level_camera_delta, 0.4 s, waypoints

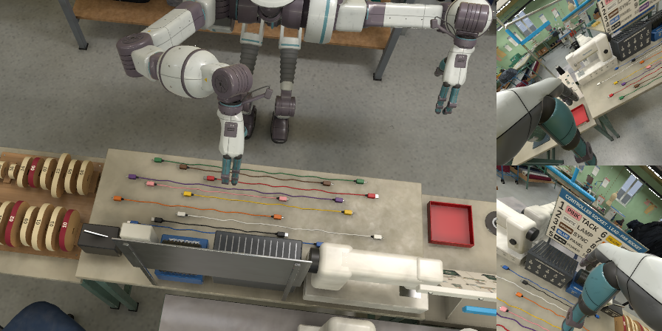R -22 1340 647, 0 100 0, -13 0 -99, 119, tips 21 -14 152, 30 130 154, 6 130 155. L 643 1397 922, -1 100 1, 8 -1 100, 119, tips 21 14 152, 30 -130 154, 6 -130 154. Base. Camera 1757, 1 91 42, 100 -1 0

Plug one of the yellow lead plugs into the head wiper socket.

R500500500 L523600454507483504500 B500500500
